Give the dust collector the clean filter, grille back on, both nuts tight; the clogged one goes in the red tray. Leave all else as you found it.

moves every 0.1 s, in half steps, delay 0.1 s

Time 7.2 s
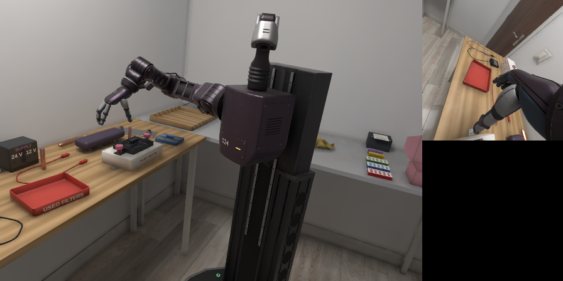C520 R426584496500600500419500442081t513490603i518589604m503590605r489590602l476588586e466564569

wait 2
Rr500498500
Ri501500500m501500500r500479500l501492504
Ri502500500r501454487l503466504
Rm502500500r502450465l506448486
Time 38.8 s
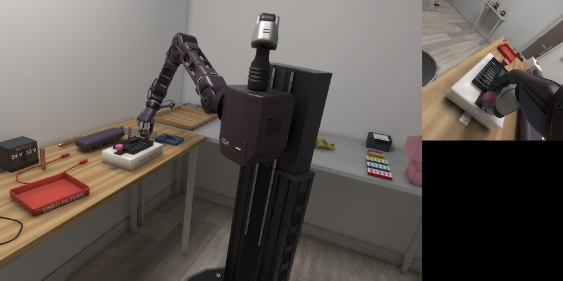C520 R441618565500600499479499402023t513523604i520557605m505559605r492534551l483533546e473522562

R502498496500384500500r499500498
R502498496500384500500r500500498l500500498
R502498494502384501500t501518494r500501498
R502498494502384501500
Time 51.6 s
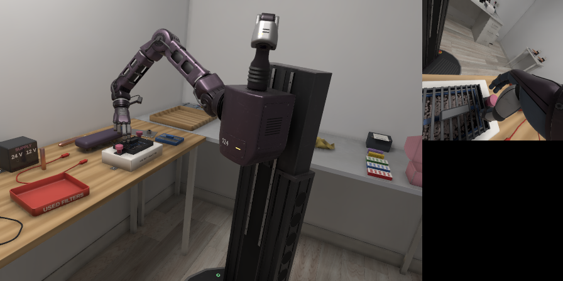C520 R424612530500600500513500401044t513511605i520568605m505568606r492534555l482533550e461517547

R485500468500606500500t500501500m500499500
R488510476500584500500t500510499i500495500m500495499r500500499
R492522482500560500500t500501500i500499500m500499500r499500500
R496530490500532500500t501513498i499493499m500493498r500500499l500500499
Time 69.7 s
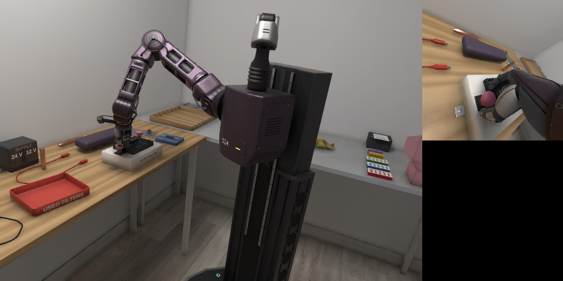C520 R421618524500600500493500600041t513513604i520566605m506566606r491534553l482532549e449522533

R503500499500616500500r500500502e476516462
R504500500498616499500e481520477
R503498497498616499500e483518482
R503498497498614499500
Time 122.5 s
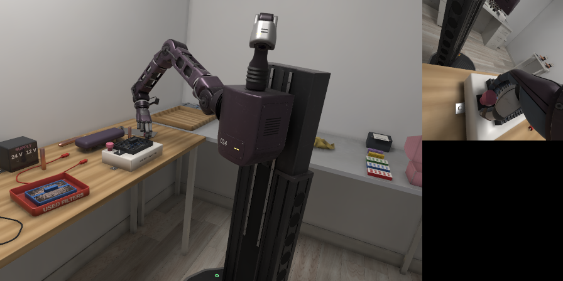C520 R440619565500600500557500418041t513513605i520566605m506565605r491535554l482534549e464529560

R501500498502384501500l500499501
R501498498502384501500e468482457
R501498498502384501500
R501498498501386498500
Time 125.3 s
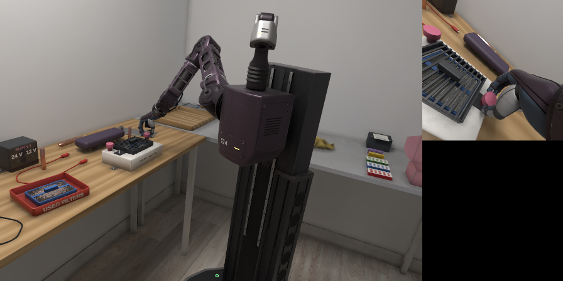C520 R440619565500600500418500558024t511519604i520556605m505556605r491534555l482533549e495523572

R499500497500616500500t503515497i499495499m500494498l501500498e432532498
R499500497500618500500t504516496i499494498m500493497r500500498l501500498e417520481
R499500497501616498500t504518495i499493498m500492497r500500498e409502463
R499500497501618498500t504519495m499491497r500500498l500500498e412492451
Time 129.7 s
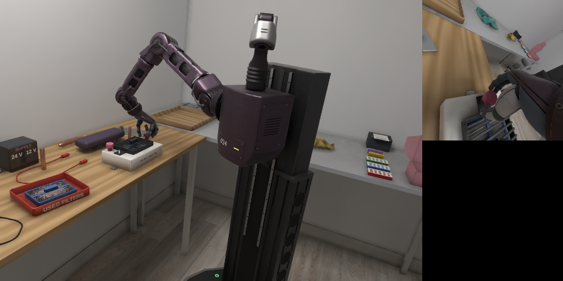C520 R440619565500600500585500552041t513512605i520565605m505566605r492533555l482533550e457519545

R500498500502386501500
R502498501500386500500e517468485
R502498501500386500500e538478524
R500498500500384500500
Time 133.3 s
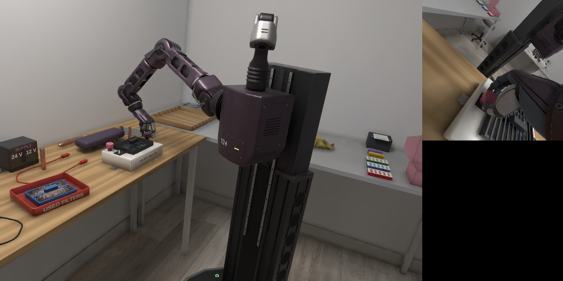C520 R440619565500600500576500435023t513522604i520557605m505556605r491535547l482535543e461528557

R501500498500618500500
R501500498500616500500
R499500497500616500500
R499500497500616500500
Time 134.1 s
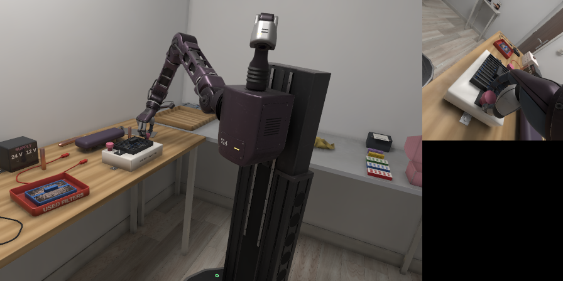C520 R440619565500600500429500430023t513521604i520556605m505556605r492536547l482535543e479518563

R499500497500560500500t500499500i500502500m500502500
R499500497500528500500t501497500i500505500m500504500
R499500497500498500500t501493500i500509500m500508500r500499501l500499501
R499500497502470501500t501493500m500508500r500498503
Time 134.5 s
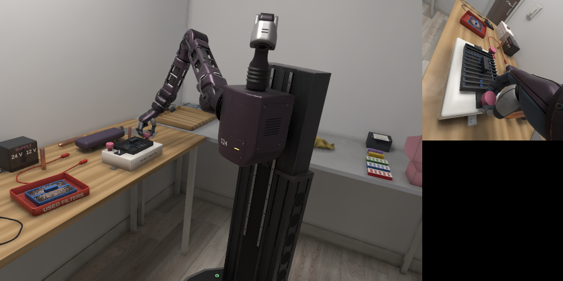C520 R440619565500600500413500451029t512518605i520560605m505559605r492536547l482535543e485516564

R497498497502442501500t500495500i499506500r500499505l500498504
R499498497500412500500t500499500i499502500
R502500496500392500500r500500502
R502502496500384500500i500499500r500500502l501499502
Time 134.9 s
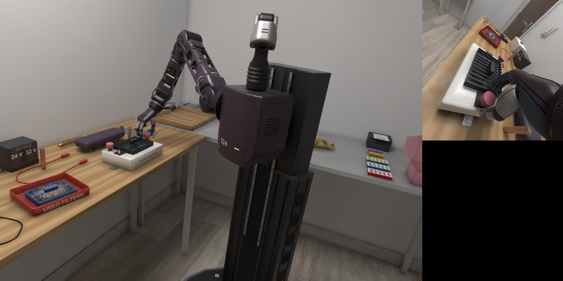C520 R440619565500600500445500416041t513512605i520567605m505566605r492534552l482533546e475520562

R501500498500384500500l501499502
R503500499501384498500r500500502
R503500499501384498500r500500502l500500501
R501500498500386500500l500500501e460524482
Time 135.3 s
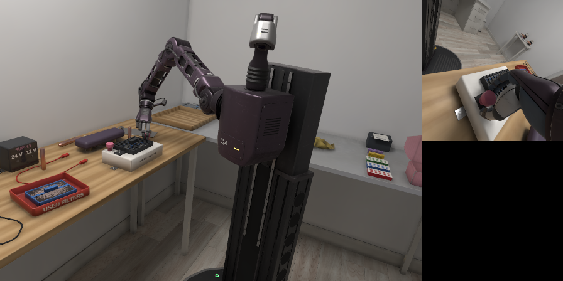C520 R440619565500600500526500403040t513513605i520566605m505566605r492534554l482532548e466527561

R501498498500386500500r500500502
R501498498502386501500l500501501
R501498498502386501500
R501498498502386501500e470480458
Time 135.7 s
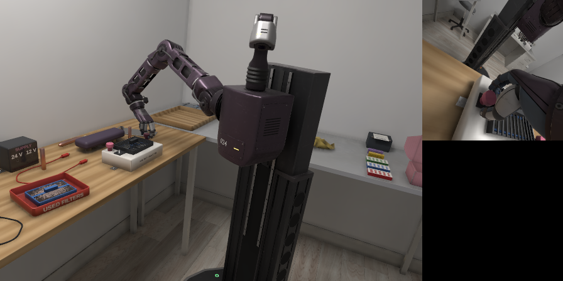C520 R440619565500600500589500454040t513513605i520566605m505566605r492534556l482532549e460528556

R501498498501384498500
R501498498501384498500
R501498498500384500500
R502498501501384503500
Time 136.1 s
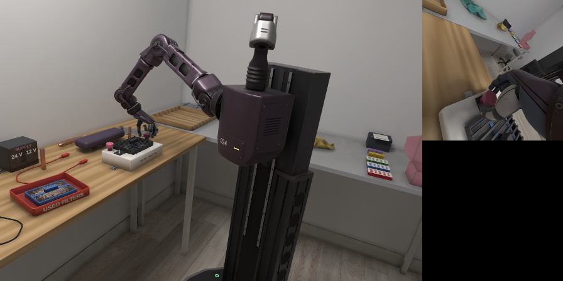C520 R440619565501600500594499535040t513513605i520566605m505566605r492534556l482533550e457521547

R500498500501384503500
R500498500502386501500
R502498501501386498500e518470488
R503498499501386498500e539480527
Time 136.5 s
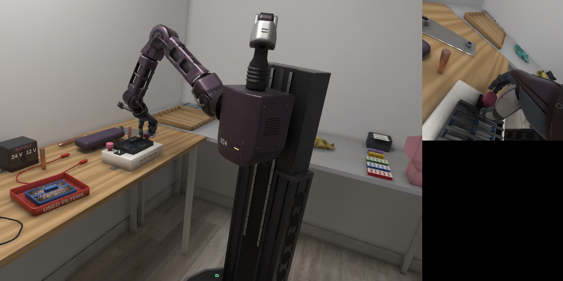C520 R440619565500600500537500593040t513513605i520566605m505566605r492534556l482533550e459513540

R500498500499384502500
R498498499499384502500
R500498496500392500500e572502568
R500500496500410500500e582512579
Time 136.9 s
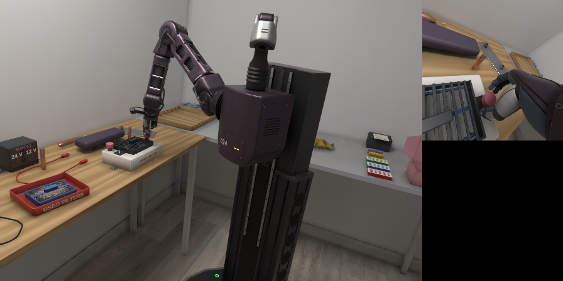C520 R440619565501600500456501590040t513513605i520566605m505566605r492534556l482533550e471511551

R498500499501424503500e586518576
R500498500501432503500t500505500i500495500m500496500e599530575
R501498498500436500500e610542575
R499498497500442500500t500505500i500495500m500496500
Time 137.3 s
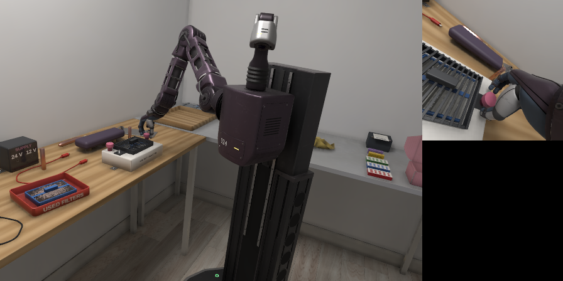C520 R440619565500600500416500554036t513515605i520563605m505564605r492534556l482533550e491517567

R499498497501462503500t500505500i500495500m500496500
Rt500504500i500495500m500496500
R497500497500498500500t500505500i500495500m500496500
Rt500500499i500495500m500496500
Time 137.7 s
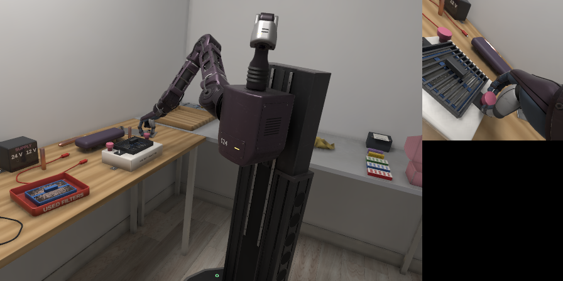C520 R440619565499600500406499534026t513519605i520557605m505559605r492534556l482533550e499520571

Ri500501500m500496501
R499500497500510500500t501514497i499495499m500496499r500500499e501506503
R501498498500532500500t503531490i498487496m500490496r500500497l500500498e499514508
R499498497500560500500t506544478i497479491m500482490l501500498
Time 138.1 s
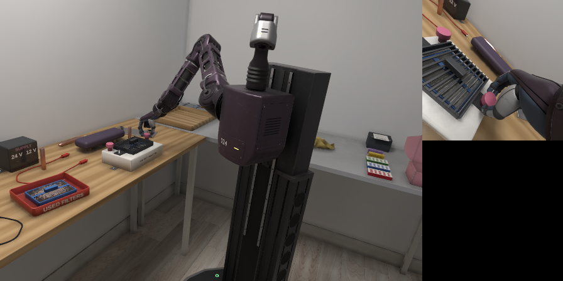C520 R440619565500600500408500539024t512520604i520556605m505556605r492534555l482533550e499521572

R498500499500588500500t507544475i497477490m499480489
R498500499501606498500t506542478r500500498l501501498
R498498499501612498500t505537482i499481493m500484492r500500498e428526492
R500498500503614499500t503533486i500483494m505489495r500500498l500500498e415512474
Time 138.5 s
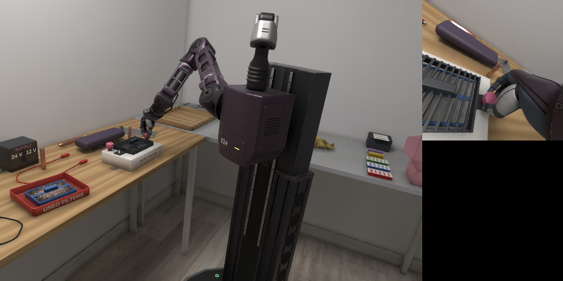C520 R440619565500600499449501586020t513522604i518556605m499553604r492534552l483534547e488526572

R500500500502616501500t502528490i500486496m505492497r500500498l500500498e409498459
R498500499502616501500t502522493i498489497m503493498r500500498e414490450
R498500499500614500500t502516496i498492498m502495499r500500498l500500498e424488448
R501500498500614500500t503513497i498494498m501496499r500500498e432488444
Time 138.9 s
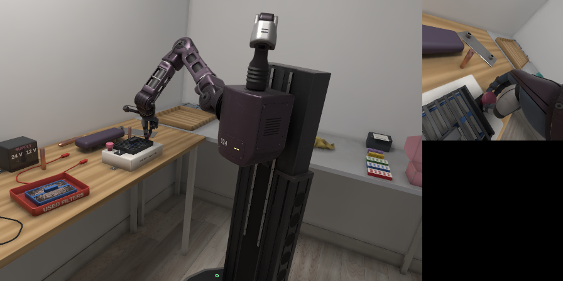C520 R440619565500600500537500593022t510521605i521555605m505556605r492534550l482534545e471524562

R501500498500614500500t503510498i498495499m501497499r500501498l500501499e437490442
R501500498500614500500t503509498e443496444
R499500497502614501500t503513497i499494498m500496498e454506460
R499500497502614501500t504518495i498490497m500493497r499501500e469518481
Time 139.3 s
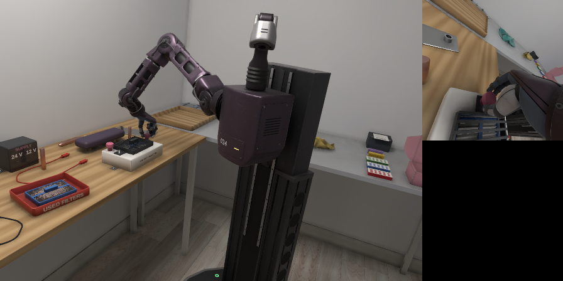C520 R440619565500600500589500546023t511521605i520556606m505557605r492535548l482535543e459523552

R499500497499614502500t505522493i498488496m500490496r499501499
R499500497499612502500t505526491i497485495m500487495
R499500497499614502500t505527490i497484495r500501499l500500499
R499500497500614500500m499486495
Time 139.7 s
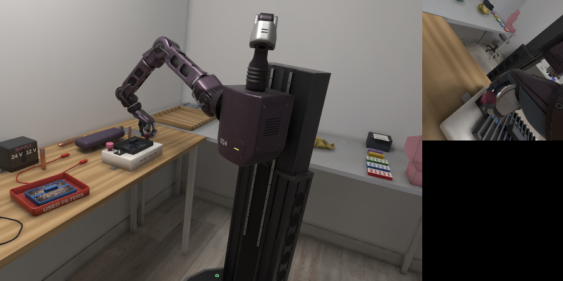C520 R440619565500600500594500466022t512522604i521556606m506557605r491536547l482535543e460528555

R499500497500612500500t505526491
R499500497499612502500t505524492m499487496
R500500496499612502500t504522493i497486496m500489496
R500500496500614500500t503519494i498487496m500491497
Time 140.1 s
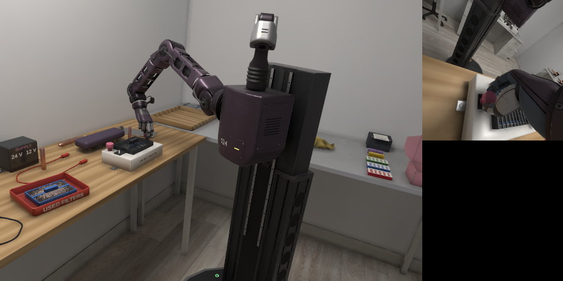C520 R440619565500600500541500409022t513522605i521557606m504557605r491536547l482535543e466527560

R497500497500616500500t503516495i498489497m501492497
R497500497500604500500t504514496i498491497m500493498
R499500497500582500500t506512497m500494498
R502500496500556500500t508512497m500496498
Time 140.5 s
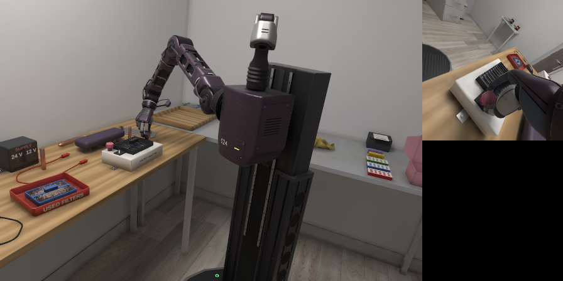C520 R439619565500600500466500406021t509522604i521556606m505555605r491536547l482535543e473521562

R503500497500528500500t510514497i497489497
Rt511516496i497488497m500496499
Rt512519494i497487496m500495498
Ri498486496
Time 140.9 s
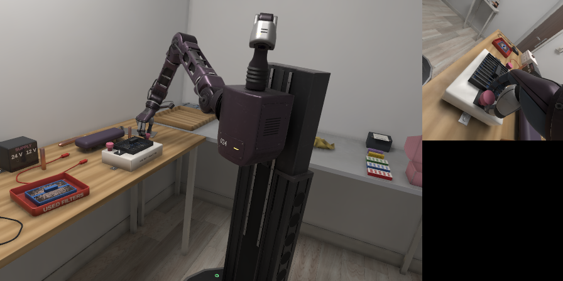C520 R439619565500600500450500414020t508523604i521557606m506554604r491536547l482535543e475520562

Rt511515496i498490497m500496498
Rt504505499i499496499m500498499
R505498493t500499500i499501500m500501500
Rt500497500i500503500m500503500
R504498495t501495500i500505500m500505500
Rt504490500i500509499m500511500r500500501l501498502
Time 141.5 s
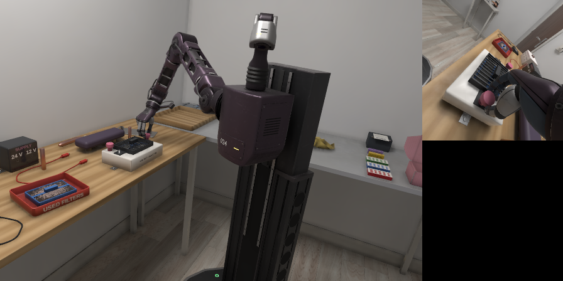C520 R440619565500600500450500414029t508518604i520561606m506558604r491536547l482535543e475520562

Rt505492500i500506500m500509501r500498505l500499504
Rt504496500m500505501r500499504
Rr500499506l500500502
Rr500499504l500500501
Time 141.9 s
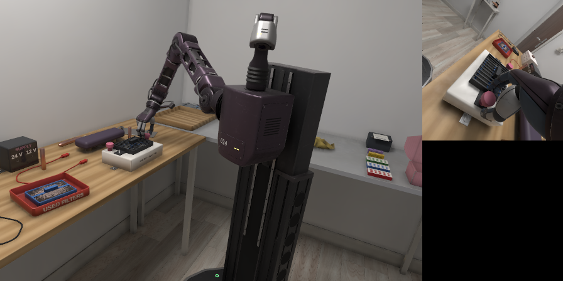C520 R440619565500600500450500413041t512513604i520566606m506566605r492535552l482533546e475520562

Rl500500501
Rl500500501
Rr500500501l501500501
Rl501500501
R502488496500494500500l500500501
R500468494500484500500l500500501
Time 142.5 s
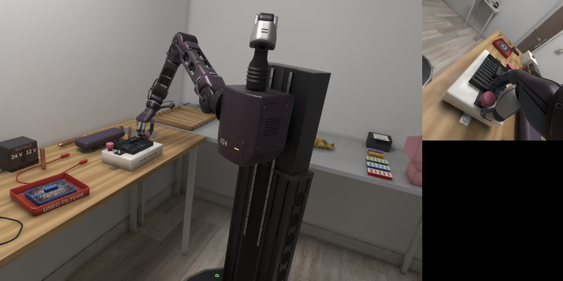C520 R440619565500600500450500413040t512513604i520566606m506565605r492534555l482533548e475519562

R495458485500462500500t500498500i500502499m500502500l500500501
R491468475500430500500l500500501
R489484468500404500500i500501500
R488496465500392500500
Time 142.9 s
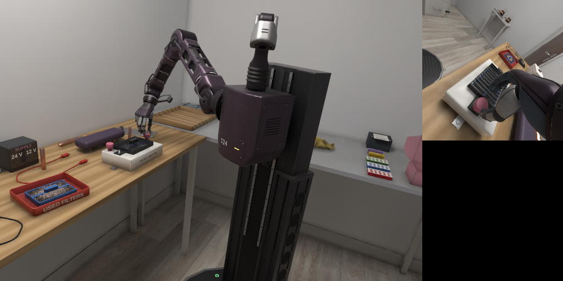C520 R439612561500600500485500401043t512511604i520568605m506567605r492534555l482533549e471518558

R486498464500388500500l501500501e449524477
R486500464500388500500e449522473
R485500464500388500500e454518470
R483500467500390500500e459514468
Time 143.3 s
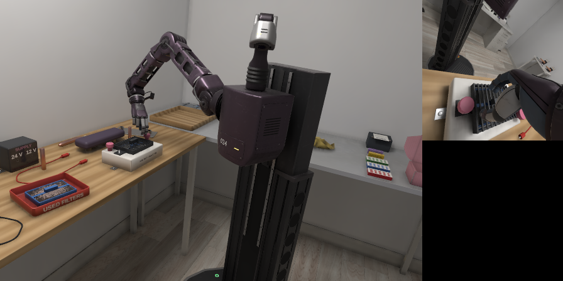C520 R436612554500600500561500421044t512511604i520567605m506567605r492534555l482533550e461522552

R482498471500390500500e459504457
R480498470500390500500e456492437
R478500469500390500500e462488433
R476500469500390500500e475484440
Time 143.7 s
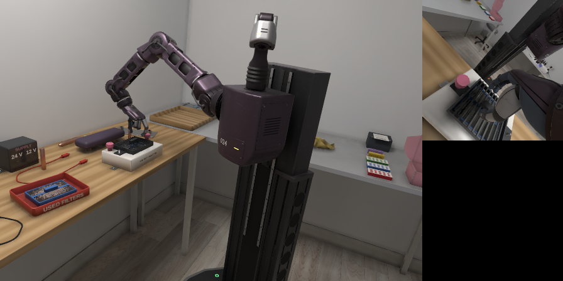C520 R432612548500600500599500489044t512511604i520567605m506567605r492534555l482533550e453521541

R475498472500388500500e484480448
R474498474500388500500e494480461
R474498474499390502500e501480470
R476498475499390502500e510482491
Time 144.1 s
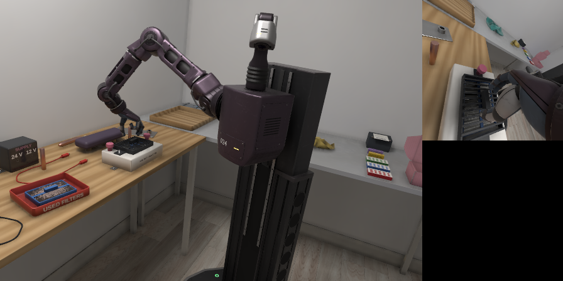C520 R426612543501600500576499564044t512511604i520567605m506567605r492534555l482533550e451517532

R476498475500390500500e514488512
R474500474500388500500e519496534
R471498475499388502500e522498541
R472498474499390502500e526502547
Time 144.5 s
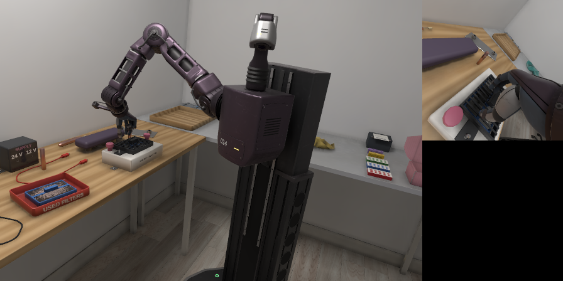C520 R420612537501600500506500600044t512511604i520567605m506567605r492534555l482533550e455515537

R474498474499390502500
R474500474499388502500
R474498474501390503500
R473498476501392503500
